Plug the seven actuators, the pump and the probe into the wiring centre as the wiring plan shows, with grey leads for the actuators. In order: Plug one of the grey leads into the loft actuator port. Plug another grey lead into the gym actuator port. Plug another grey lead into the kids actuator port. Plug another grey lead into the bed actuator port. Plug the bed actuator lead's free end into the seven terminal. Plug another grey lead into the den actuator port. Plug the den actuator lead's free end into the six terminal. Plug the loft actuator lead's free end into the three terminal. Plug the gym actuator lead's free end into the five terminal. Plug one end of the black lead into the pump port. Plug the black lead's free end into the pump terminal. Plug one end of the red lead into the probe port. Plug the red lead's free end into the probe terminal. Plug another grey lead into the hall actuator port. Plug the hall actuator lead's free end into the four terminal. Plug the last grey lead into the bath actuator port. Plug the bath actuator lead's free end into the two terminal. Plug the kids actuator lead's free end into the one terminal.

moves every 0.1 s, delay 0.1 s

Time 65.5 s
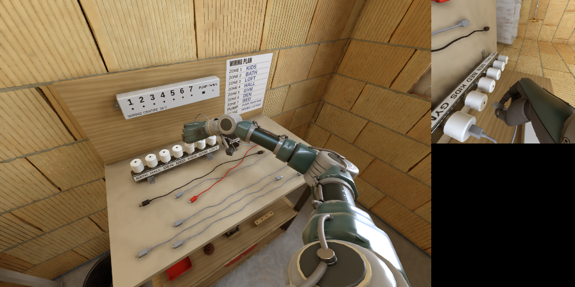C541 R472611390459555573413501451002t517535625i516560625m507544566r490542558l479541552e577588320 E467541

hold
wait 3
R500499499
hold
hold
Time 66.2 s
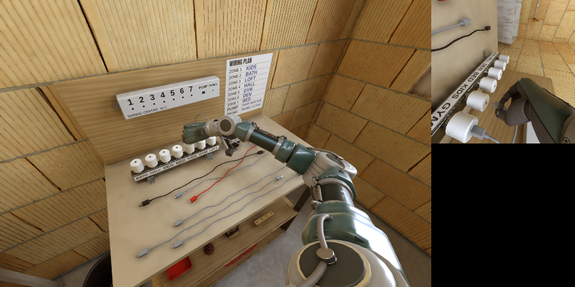C541 R473611390459555573413501451002t517535625i516560625m507544566r490542558l479541552e577588320 E467541

R500499498
hold
R500499498501500500500
R499501499503500498500
R498503499506500497500
R498506499506500498500
R499509499504500498500
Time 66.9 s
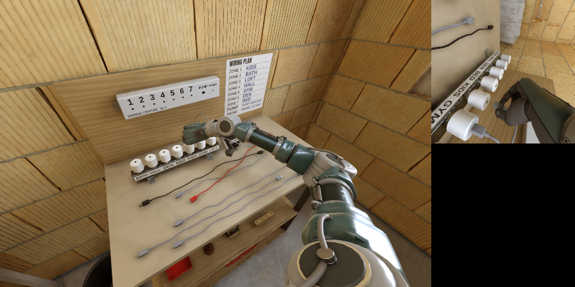C541 R472612390461552576413506451002t517535625i516560625m507544566r490542558l479541552e577589320 E467541

R500510499
R500509500
R501506500
R501504499500500500500t499508498i501492498m500500499
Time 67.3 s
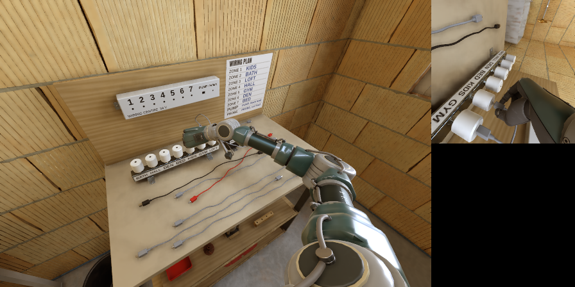C541 R472615391461551577413508451002t517535625i516560625m507544566r490542558l479541552e576590319 E467541

R500503499t500509497i501491497m500501498r500500499
Rt501510496i502489496l500501499
Rt502513496i503486495
R500505499t502517494i503482493r500501499
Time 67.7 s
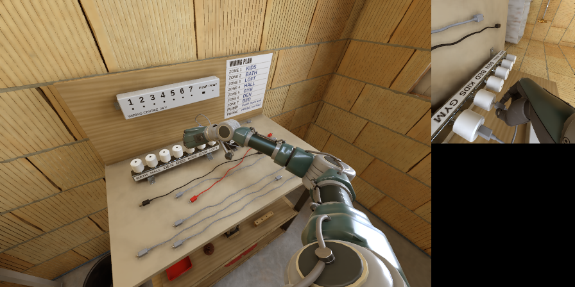C541 R472616391461550577413508451002t516536624i516560625m507545564r490542557l478542552e576590319 E467541

R500507499m500500499
R500507499i503482493
Rt503517494
hold
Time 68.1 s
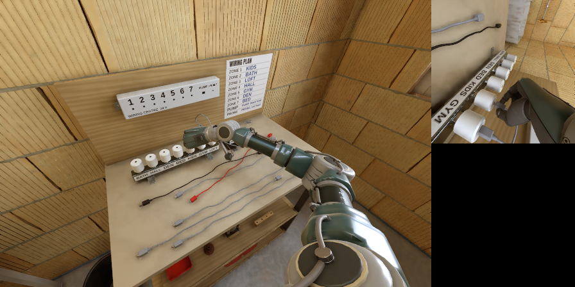C541 R472616392461550577413508451001t515536624i516560625m507545563r490543557l478542551e576591320 E467541

hold
R500503499t502509497i502491497
R500500498t500499500i500499500
Ri500501500
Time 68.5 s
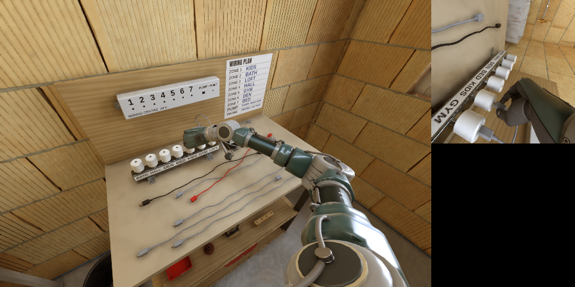C541 R472616392461550577413508451002t516536624i516561625m507545563r490543557l478542551e576590320 E467541

R500499499t500498500i500501500
R500495499t500498500i500502500
R499489500t500497500i500502500e500494503
R499486500i500503500
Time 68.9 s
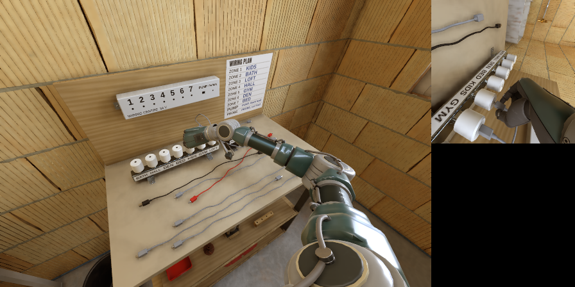C541 R472615392461551577413508451006t515533624i515563625m507545563r490543557l478542551e576589320 E467541

R499486500t500497500i500501500m500500502r500499502l500499501
Rt500497500m500499505r500500503l500498504
R499496499m500500506r500498506l501498505
Rm499499504r500499504l500499504
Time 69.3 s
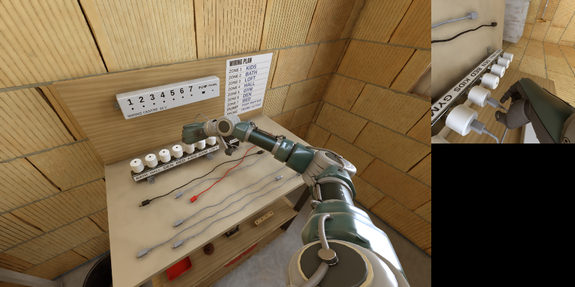C541 R472611392461551577413508451010t515529624i516564625m507544567r490542560l478540555e576588320 E467541

Rm499498505r500500503l500500503
Rt500503500i500497500m499499506r500499504l500499504
R500499498t500505500i500495500m500500505l501499503
R501499499i500495500
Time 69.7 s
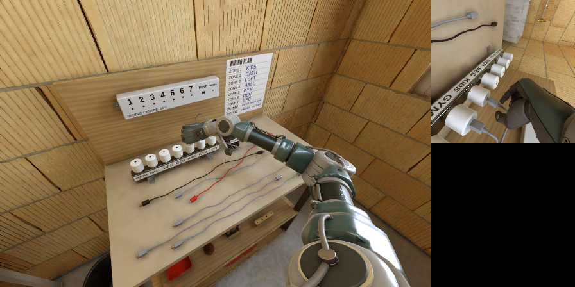C541 R472611392461551577413508451005t515532624i516561626m506543574r490540565l479539560e576588320 E467541

Rt500504500i500495500
Rt500504500i501495500
Rt500504500i501495500
Rt500504500i501494500
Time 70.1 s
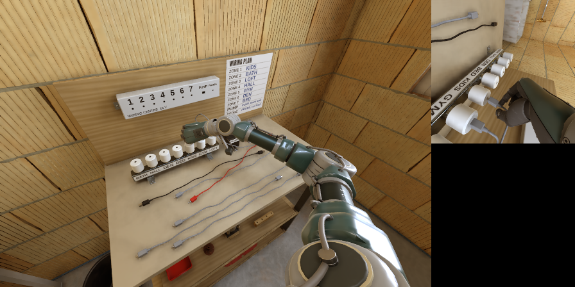C541 R473611392461551577413508451000t515537624i516557626m506543574r490540566l479539560e576588320 E467541

R499502498t500504500i500499500
R499505497t500502499i500496498
R499508498t501509497i502490496m500500498r500500499l500500499
R500512499t502513496i503485495m500500497r500500497l500500497
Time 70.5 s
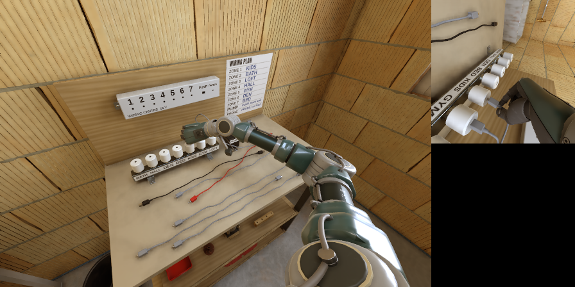C541 R472612393461550577413508451000t514538624i516555626m506544573r490540565l479539559e576588321 E467541

R501516500t502517494i503482493m500500497l501500497
R502519500t502518494i503480493m500500497r500500497
Ri504480492m500500497r500500497l501501497
R503518499t503516494m500500497
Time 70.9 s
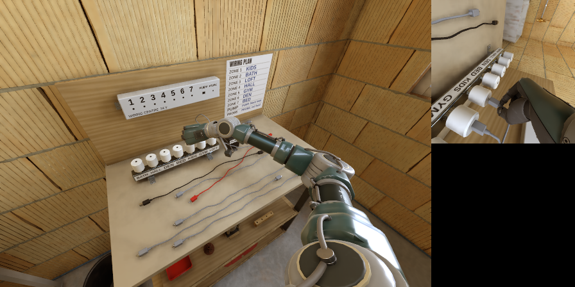C541 R472613394460548578413506451000t515541624i519555627m506544570r490540562l479539556e576590321 E467541

Rm500500497r500500497
Rm500500497r500500497l500500498
R502513501
R501507500t503508497i502487495m500500501r499500500l501500500
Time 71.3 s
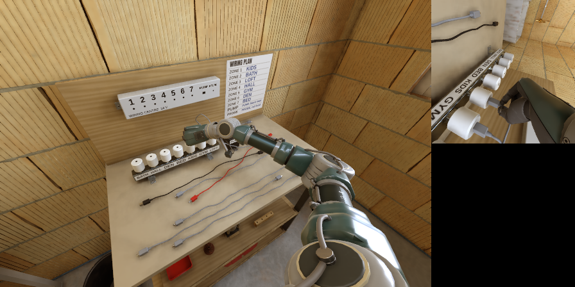C541 R472613393460549577413507451000t513541623i516556626m506544566r491540558l479540553e576590321 E467541

R500502499t503495500i501501498m500499504r500499503l500500503
R500501499t502486501i499510499m500500507r500500506
Rt502484501i499511499
Rt500488501i499511500l500500502
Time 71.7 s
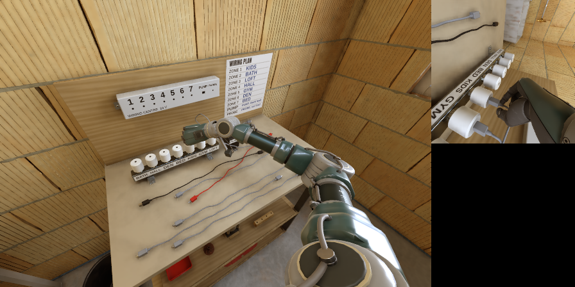C541 R472613393461551577413507451008t515531624i515563625m506543573r491540563l479540556e576589320 E467541

Rt500495500i500508500m500500502r500500502
Rt500499500i500503500r500500502l500500502
Ri500499500l500500502
R499498498
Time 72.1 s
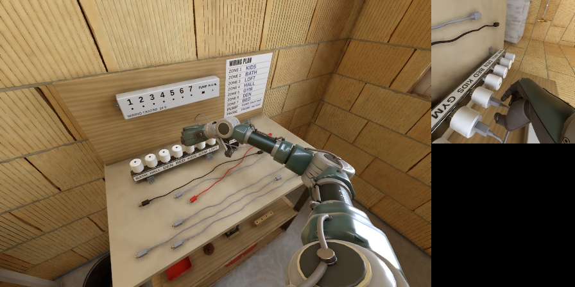C541 R472613392461551577413508451016t515526624i515570625m506543574r491540566l479540558e576589320 E467541

Ri500498500
R502494493t500499500i500501500
R506484484i500501500
R509478476497502500500
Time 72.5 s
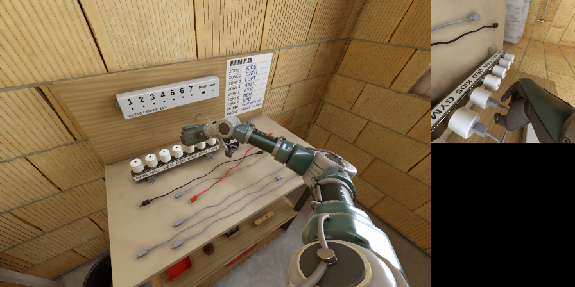C541 R474609388461551577413508451016t515525624i515569625m506543575r490540566l478540559e579587319 E467541

R508480472492505500500t500499500
R504489473487507500500
R499497477484509500500
R497503481483510500500
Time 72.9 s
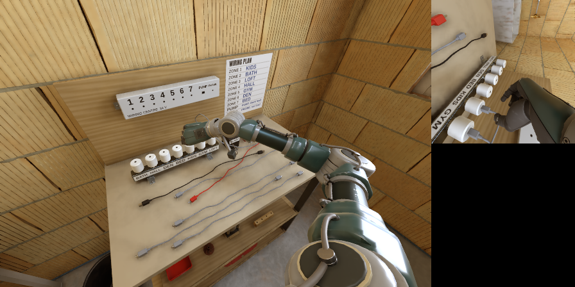C541 R476606379468563571409500459017t515524624i515569625m506543575r490540566l478540559e583582318 E467541

R496504482483510500500
R497504482484511500500
R497504481484511501500
R498504480484511501500
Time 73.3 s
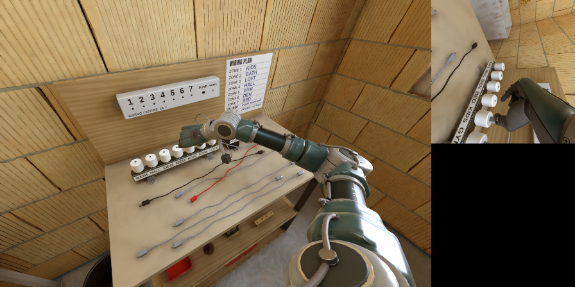C541 R475609372478578558404492474017t515524624i515569625m506543575r490540566l478540559e582583319 E467541

R498505480484512501500
R497505480484512502500
R497505479484512502500
R497505479485512502500
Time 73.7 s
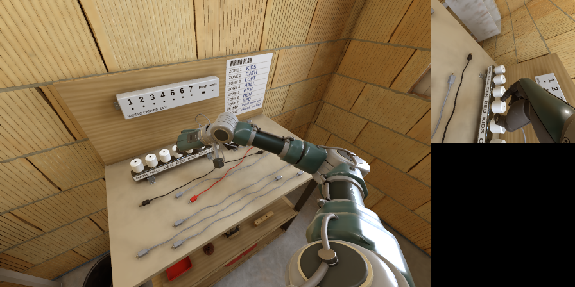C541 R474612362485590540401485496017t515524624i515569625m506543575r490540566l478540559e581584319 E467541

R497506479485513502500
R498506479485513502500
R498506479486513502500
R498506479486514503500
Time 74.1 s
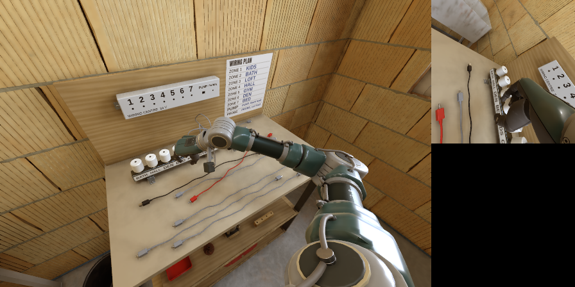C541 R473615353487597523403483518017t515524624i515569625m506543575r490540566l478540559e581586318 E467541

R498507478486514503500
R498507478486513503500
R498507478486513502500
R498507478486514503500
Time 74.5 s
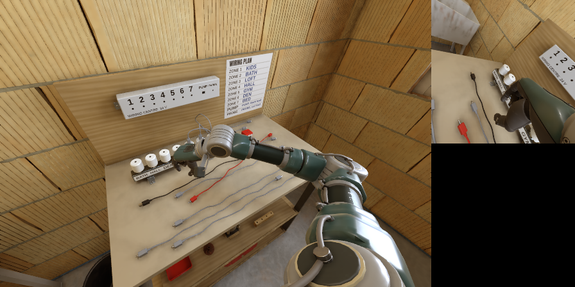C541 R473618344486599505410485540017t515524624i515569625m506543575r490540566l478540559e581588317 E467541

R498507477486514503500
R498507477486514504500
R498508477487514504500e505502495
R499508477487514504500e506502494
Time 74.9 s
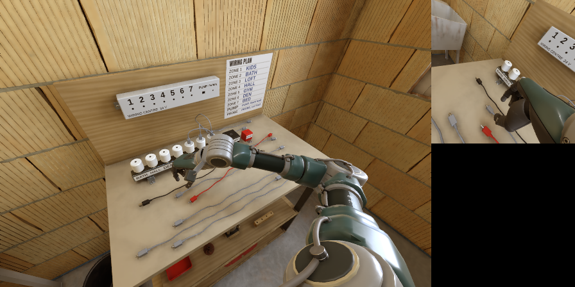C541 R472621335480598491419489558017t515524624i515569625m506543575r490540566l478540559e582590315 E467541

R499508476487514505500
R499508475488514506500
R499509474489514507500
R499509474489514507500
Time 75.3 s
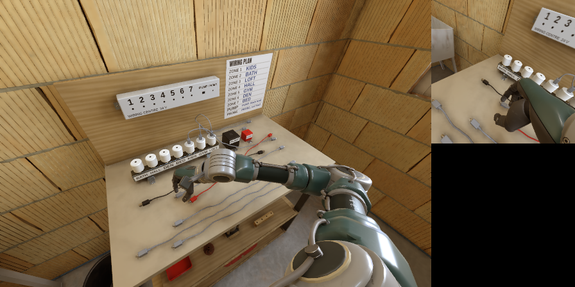C541 R471624325469593479433495574017t515524624i515569625m506543575r490540566l478540559e585594311 E467541

R499511474489514508500
R499517477491513507500
R500528481494511506500
R500534487496507504500
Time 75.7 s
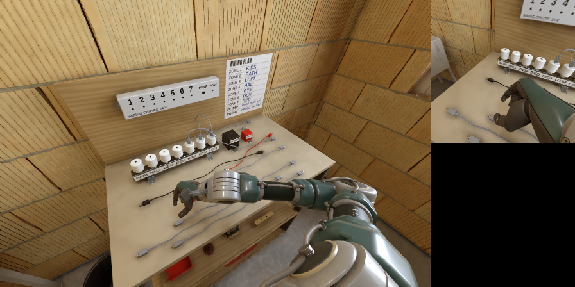C541 R471634315454585474449499586017t515524624i515569625m506543575r490540566l478540559e588600304 E467541

R500533493
R499524498
R499512499
hold
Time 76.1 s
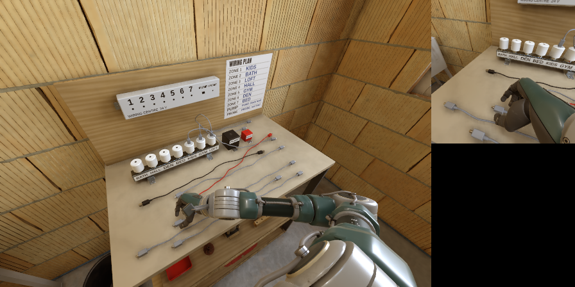C541 R470642315453584473450500587017t515524624i515569625m506543575r490540566l478540559e588604300 E467541

hold
hold
R499506500t500505500i500496500
R497513500
R498514499500499499500t500505500
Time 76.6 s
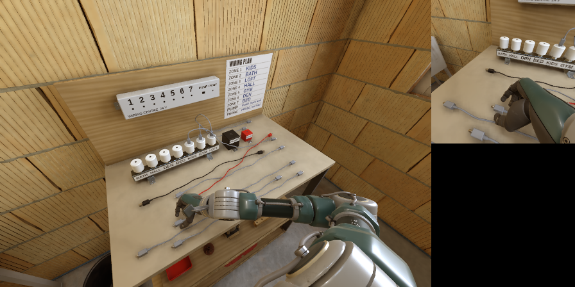C541 R470644315453584474450500587014t515526624i515568625m506543575r490540566l478540559e588606299 E467541

R499510499t500505500i500496500
R499505499t500504500i500496500
Rt499504500i500496500
Rt499505500i500496500
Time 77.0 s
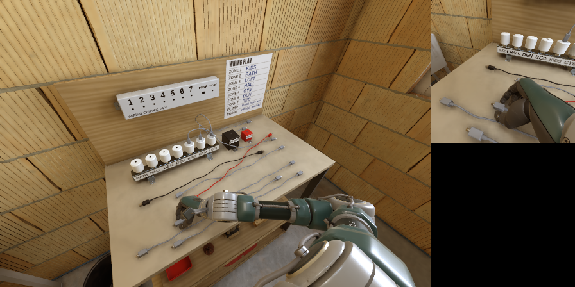C541 R470647315454585473449500586008t516531625i516563625m506543575r490540566l478540559e587606299 E467541

Rt499505500i500495500
Rt498506499i500495500
Rt498507499i500495500
R500501499t498503499i500498499
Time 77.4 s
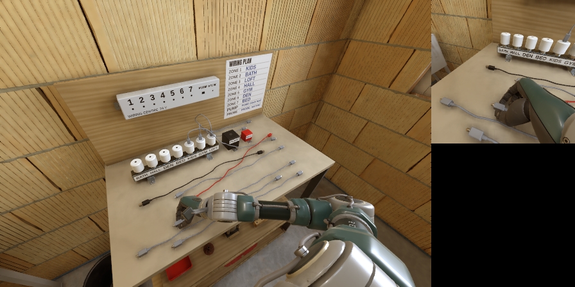C541 R470647315454585473449500586003t517533625i516560626m506543575r490540566l478540559e587606299 E467541

R500490498t499509497i501493497m500500498r500500499
R500475499t500514495i502486495m500500497r500500497l500500498
R499459502503498500500t501514495l501500497
R498455505506496499500t502512496i502488496m500500497r500500497
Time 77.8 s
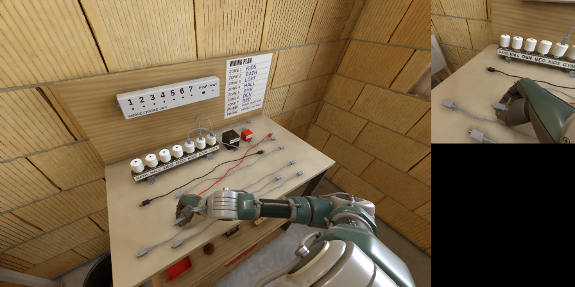C541 R470640315454585473449500586001t515535624i516559625m506544572r491540564l478540558e587603302 E467541

R497464511510493497500t502510497i502490497m500500497r500500497l501501498
R497477515513490496500t501506498i501493498m500500497l500500498
R497486518515488496500m500500497r500500497l500500498
R497488518515488496500m500500497l500500498
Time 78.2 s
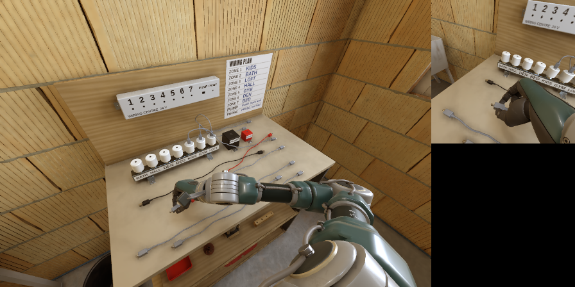C541 R469627321461590482440489579002t516535624i516559626m507544569r491540561l479540555e586598308 E467541

R496489518515489496500m500500497r499501498l500501498
R496489517515489496500
R496490517515489496500
R497490517515489496500r500502499
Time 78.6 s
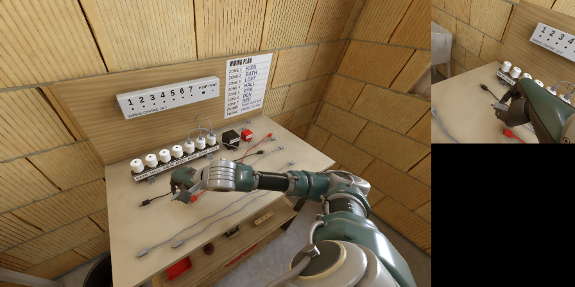C541 R468622331469595498425476562002t516534624i516559626m507544566r490541559l478541553e584594312 E467541

R497490517515489496500
R497489518516489496500
R497489517516488496500
R497490517515488496500
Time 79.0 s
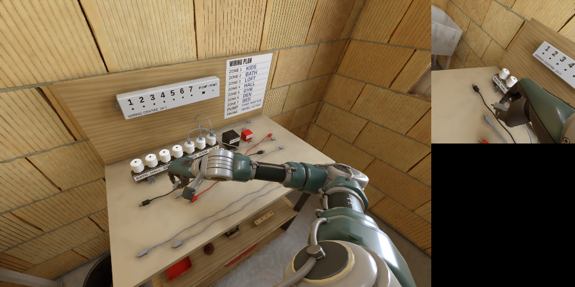C541 R467619338473595513416470546002t516534624i516559626m507544566r490542558l479541553e582591315 E467541

R497490517515489496500
R497491517515489496500
R497490517515489496500
R498490517515489496500
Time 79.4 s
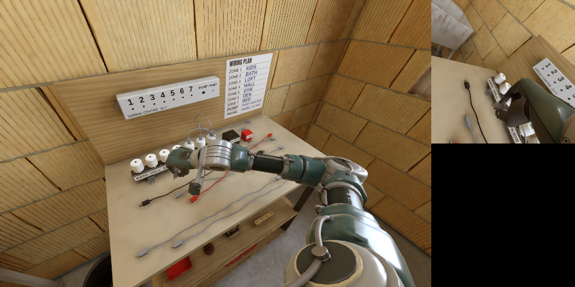C541 R466615347475592529408468524002t516534624i516559626m507544566r490542558l479541553e581587317 E467541

R498490517515489496500
R498491517515488496500
R497491517515488496500
R497490518515489496500
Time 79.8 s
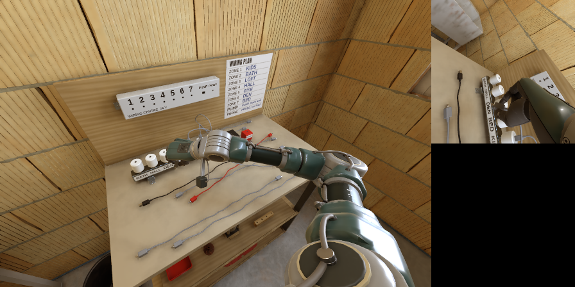C541 R466611355474586544404471502002t516534624i516559626m507544566r490542558l479541553e581584319 E467541

R497491517515489496500
R498491517516489496500
R498491517516488496500
R498490518515488496500
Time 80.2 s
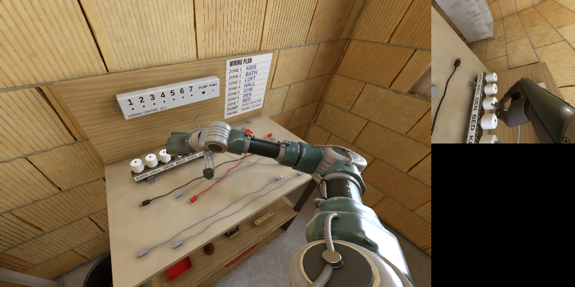C541 R465607363471576558404478481002t516534624i516559626m507544566r490542558l479541553e579581321 E467541

R498491518515489496500t501507499
R498491518515489496500
R498493517515489496500
R497494518515489496500
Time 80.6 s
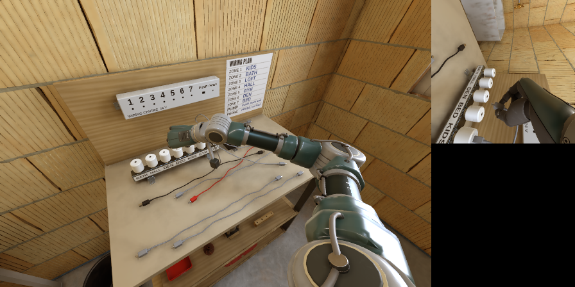C541 R464603372465564568408490462002t517534625i516559626m507544566r490542558l479541553e578579323 E467541

R495505519512491496500
R493516520509493497500
R492523516
R493522511502499500500e490508503
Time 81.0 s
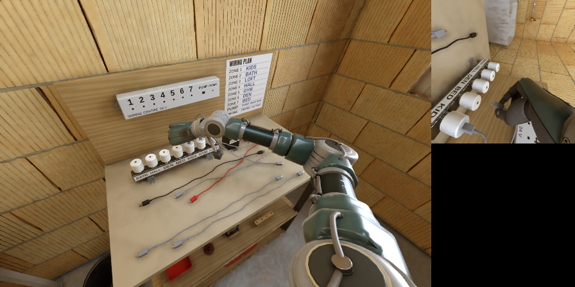C541 R461606381459555573413501451002t517534625i516559626m507544566r490542558l479541553e573581324 E467541

R496514504
hold
hold
R499499498
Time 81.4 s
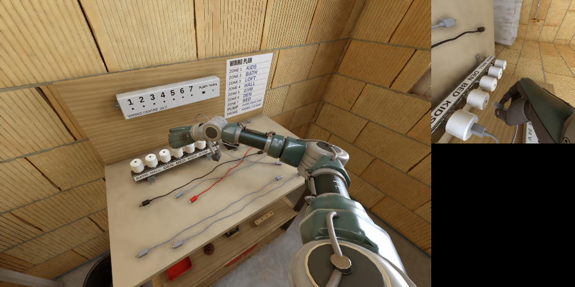C541 R460611383459555573413501450002t517534625i516559626m507544566r490542558l479541553e572582325 E467541

hold
R499500498501500499500
R499502498504500498500
R498505497505500498500
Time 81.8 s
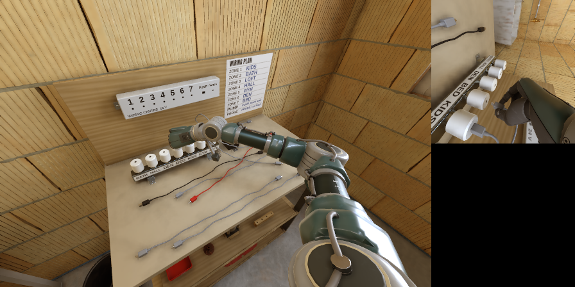C541 R460611384460553574413503451002t517534625i516559626m507544566r490542558l479541553e572582325 E467541

R498508497505500498500
R498509497
R500509499501500499500
R501508500
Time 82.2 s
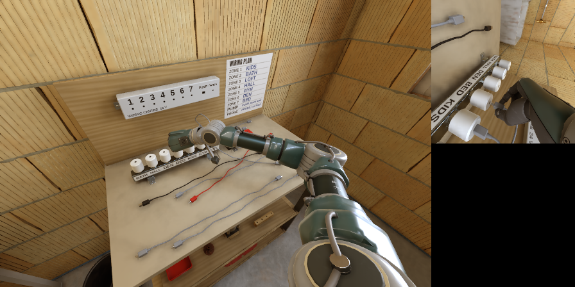C541 R459615383461551577413507451002t517534625i516559626m507544566r490542558l479541553e572584325 E467541

Rt499508498
R500504499t500509497i502491497m500501499
Rt501510496i502490496m500501498r500500499l500501499
Rt501512496i502488496r500501498
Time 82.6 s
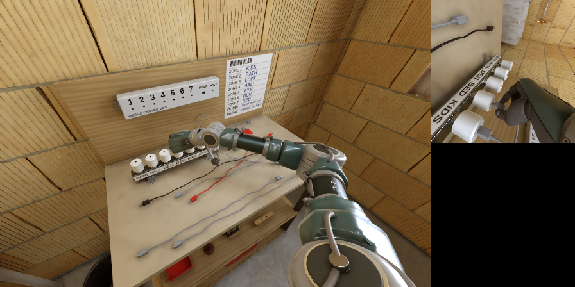C541 R459615384461551577413507451002t516535625i516559626m507544565r490542558l479541553e571584325 E467541

Rt502512496i502487496m500500498
R501504499t502516495i503483494l500500499
R502506499t502518494i503481493
R502508499
